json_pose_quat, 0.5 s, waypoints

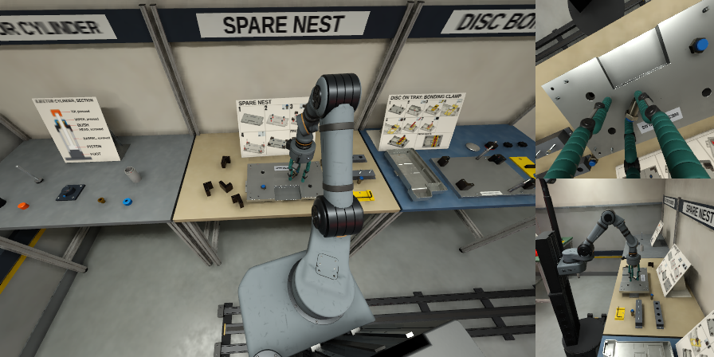R 524 -151 79, 0 0 -100, -6 100 0, 52. Base. Head -17 52. Camera 12 147 786, 59 -18 -78, -29 -96 0
{"arm": {"position": [0.524, -0.151, 0.079], "rotation": [0.001, -0.028, 1.000, 0.002], "gripper": 0.052}, "base": [0.000, 0.000, 0.000], "head": [-0.291, 0.901]}

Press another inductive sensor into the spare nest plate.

{"arm": {"position": [0.526, -0.153, 0.067], "rotation": [0.002, -0.028, 1.000, 0.002], "gripper": 0.042}}
